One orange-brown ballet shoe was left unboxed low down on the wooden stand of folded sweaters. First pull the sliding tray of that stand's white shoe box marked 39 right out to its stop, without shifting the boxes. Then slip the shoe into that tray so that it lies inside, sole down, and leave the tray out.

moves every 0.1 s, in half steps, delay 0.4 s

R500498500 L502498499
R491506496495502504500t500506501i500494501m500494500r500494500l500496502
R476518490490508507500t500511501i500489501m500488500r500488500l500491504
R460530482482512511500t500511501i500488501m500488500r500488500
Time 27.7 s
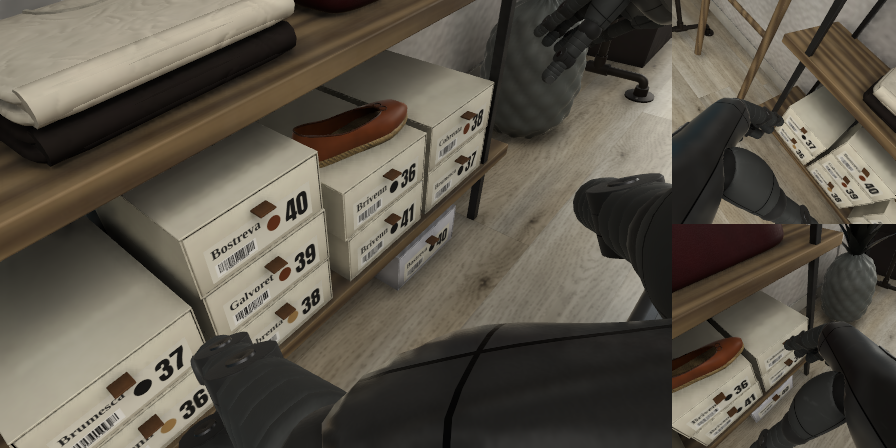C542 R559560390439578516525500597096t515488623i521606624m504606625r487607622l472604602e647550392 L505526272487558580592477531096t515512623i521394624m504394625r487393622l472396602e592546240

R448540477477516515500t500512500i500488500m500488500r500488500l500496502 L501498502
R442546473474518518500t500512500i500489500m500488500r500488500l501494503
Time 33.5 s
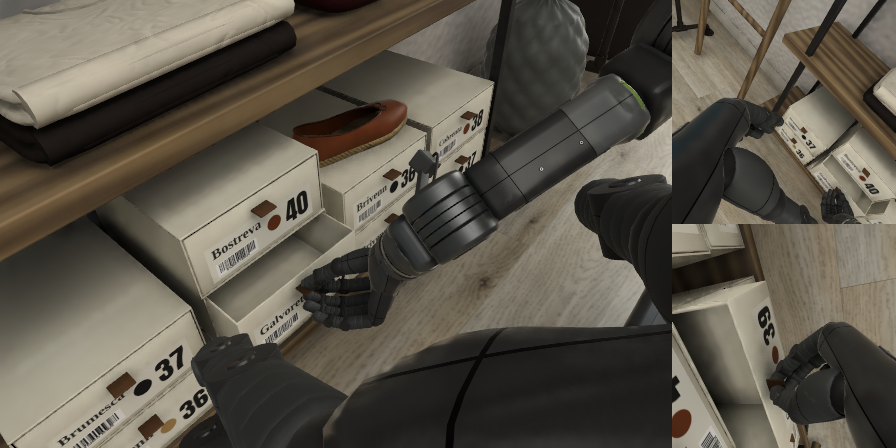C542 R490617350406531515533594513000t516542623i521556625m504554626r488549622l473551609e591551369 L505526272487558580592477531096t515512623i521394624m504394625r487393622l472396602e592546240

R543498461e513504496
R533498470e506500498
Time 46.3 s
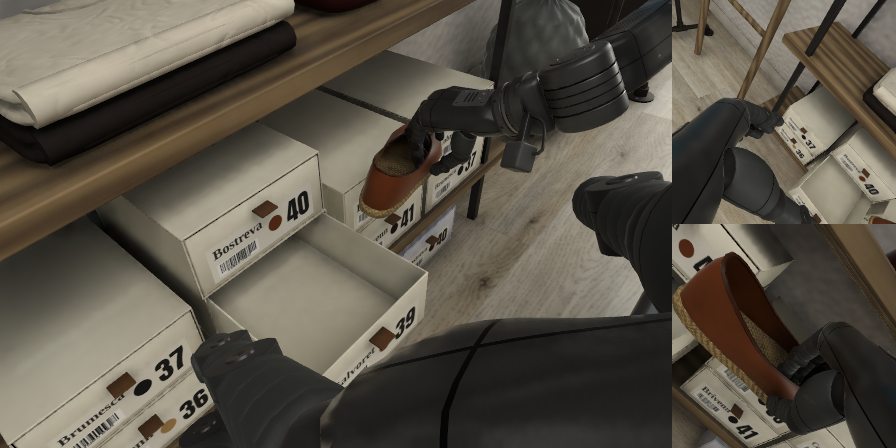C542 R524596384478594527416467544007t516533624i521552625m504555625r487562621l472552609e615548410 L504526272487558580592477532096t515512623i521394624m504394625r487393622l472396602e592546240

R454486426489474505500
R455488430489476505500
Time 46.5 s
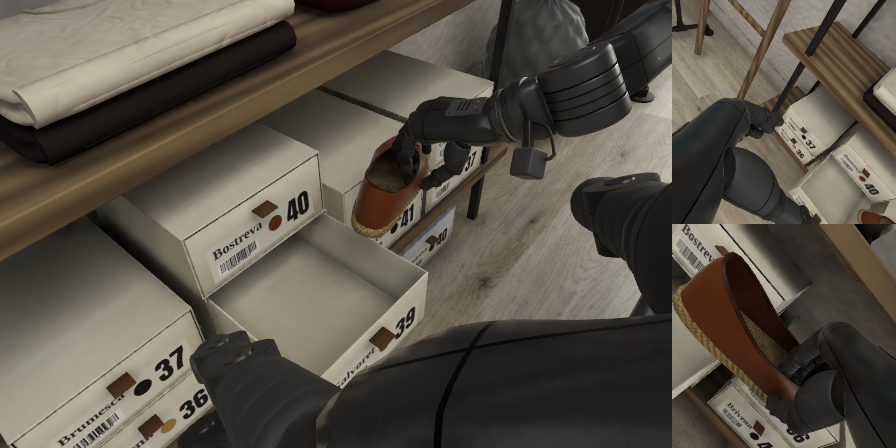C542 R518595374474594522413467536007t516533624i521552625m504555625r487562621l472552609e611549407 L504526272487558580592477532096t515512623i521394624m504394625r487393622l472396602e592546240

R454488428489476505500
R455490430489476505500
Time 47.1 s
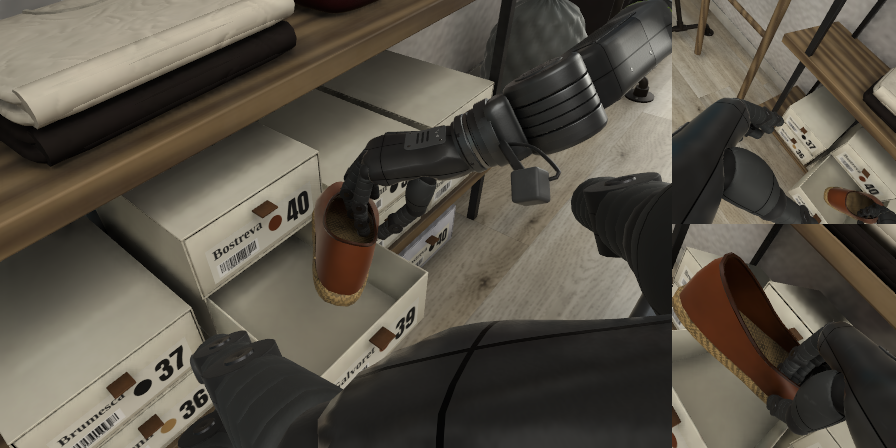C542 R504592351466594504407466516007t515533624i521552625m504555625r487562621l472552609e600550401 L504526272487558580592477532096t515512623i521394624m504394625r487393622l472396602e592546240

hold
hold
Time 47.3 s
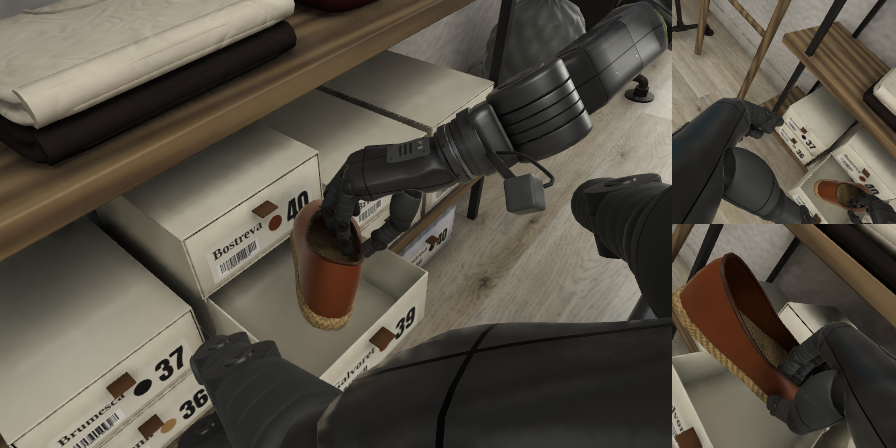C542 R498591342465593496407465508007t515533624i521552625m504555625r487562621l472552609e593549397 L504526272487558580592477532096t515512623i521394624m504394625r487393622l472396602e592546240

hold
R501496502
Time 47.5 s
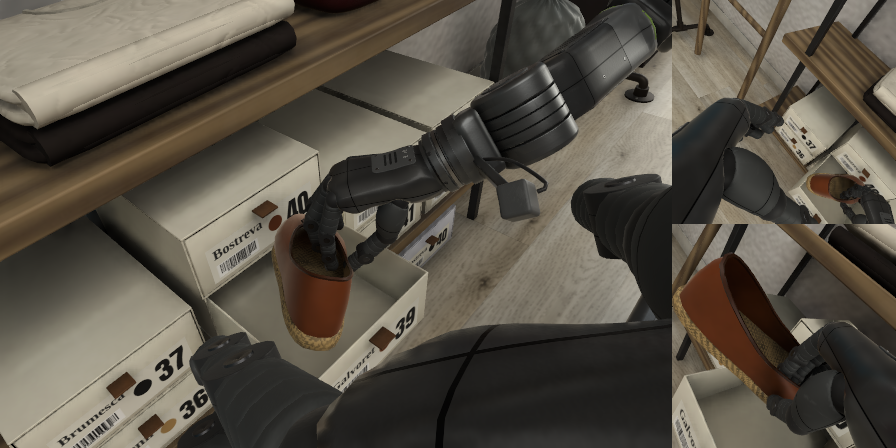C542 R495591338464593492407464504007t515533624i521552625m504555625r487562621l472552609e591549396 L504526272487558580592477532096t515512623i521394624m504394625r487393622l472396602e592546240

hold
R501498502
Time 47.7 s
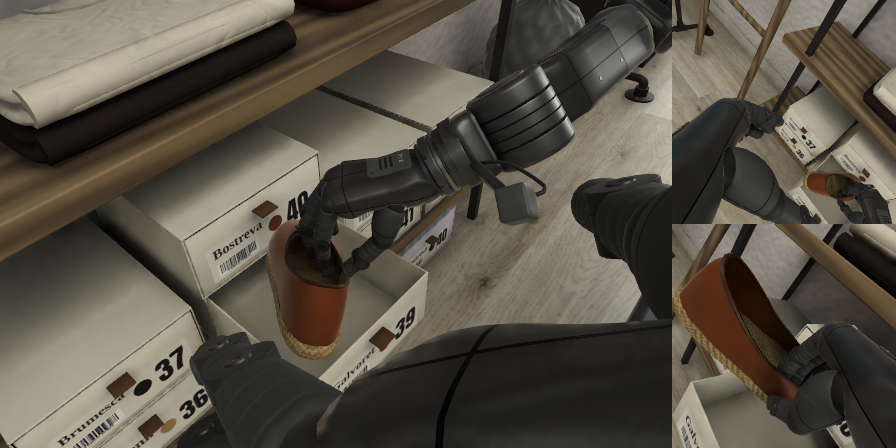C542 R495591337464593492407464503007t515533624i521552625m504555625r487562621l472552609e591549396 L504526272487558580592477531096t515512623i521394624m504394625r487393622l472396602e592546240

hold
R501498502
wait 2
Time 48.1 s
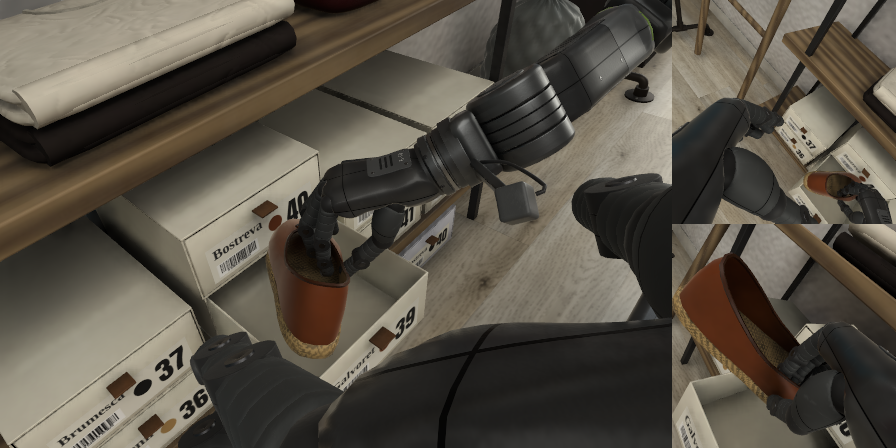C542 R495591337464593492407464504007t515533624i521552625m504555625r487562621l472552609e591549396 L504526272487558580592477531096t515512623i521394624m504394625r487393622l472396602e592546240

hold
R502514506496500499500
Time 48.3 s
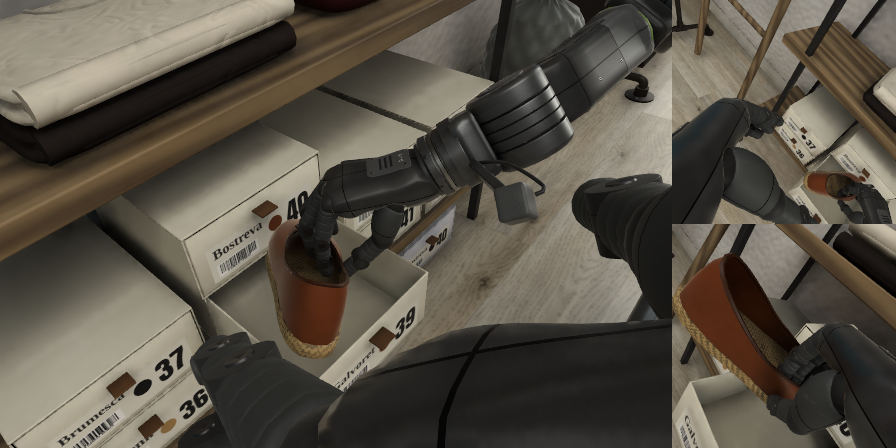C542 R494591337464593492407464504007t515533624i521552625m504555625r487562621l472552609e591549396 L504526272487558580592477531096t515512623i521394624m504394625r487393622l472396602e592546240

R501534512491502498500
R501550518490502495500t501517494i499492497r501498500
R501554518488504495500
R500548523491504496500
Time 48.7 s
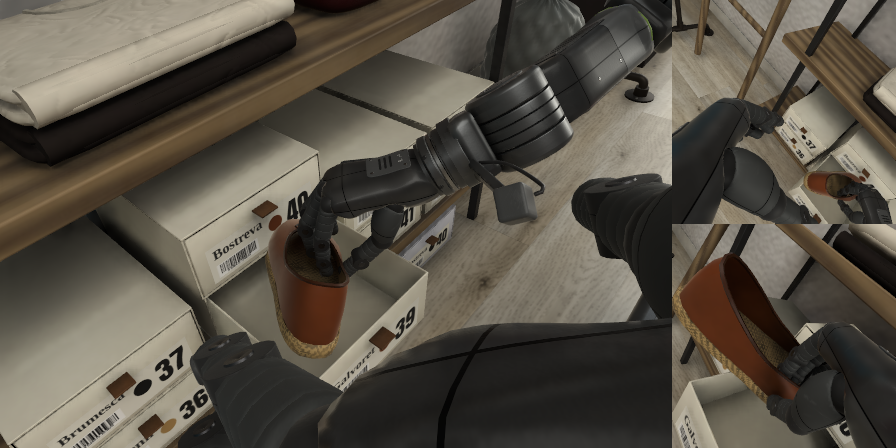C542 R494591337464593492407464504007t515533624i521552625m504555625r487562621l472552609e592549396 L504526272487558580592477531096t515512623i521394624m504394625r487393622l472396602e592546240

R501542527493502498500
R497534532
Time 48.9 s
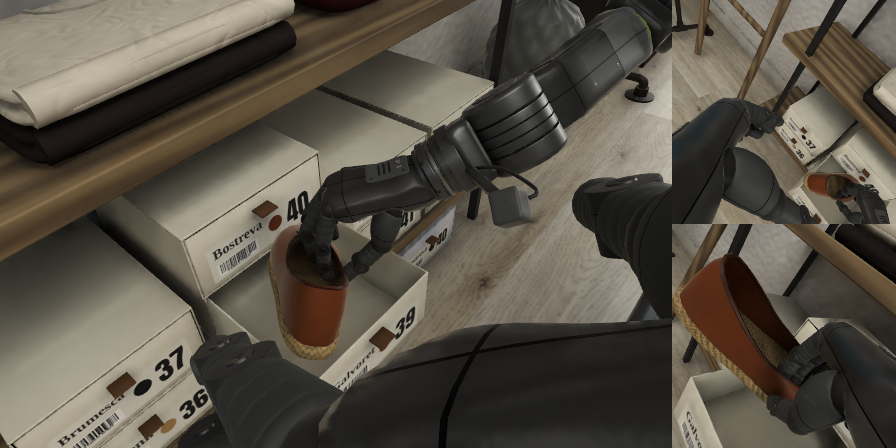C542 R495596339465593489406466506007t515533624i521552625m504555625r487562621l472552609e593549396 L504526272487558580592477531096t515512623i521394624m504394625r487393622l472396602e592546240

R497532534
R497528534502500499500
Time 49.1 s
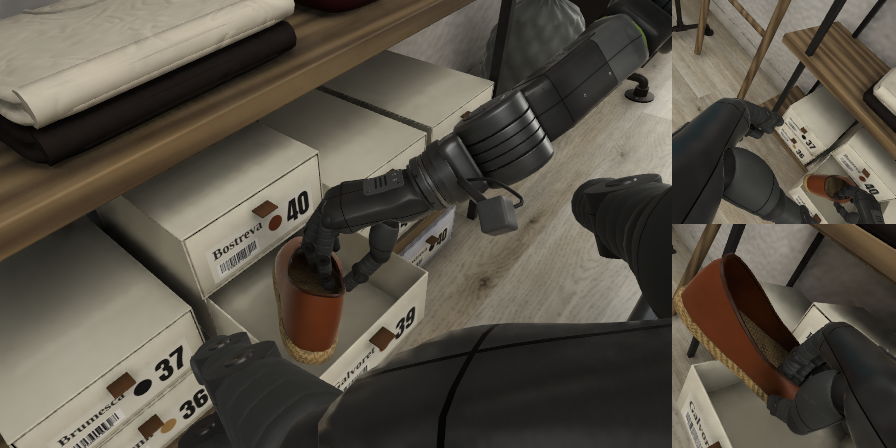C542 R495602341467593486406468508007t515533624i520553625m504555625r488561621l472552609e593549396 L504526272487558580592477532096t515512623i521394624m504394625r487393622l472396602e592546240

R497524534506500498500
R495518533512498499500
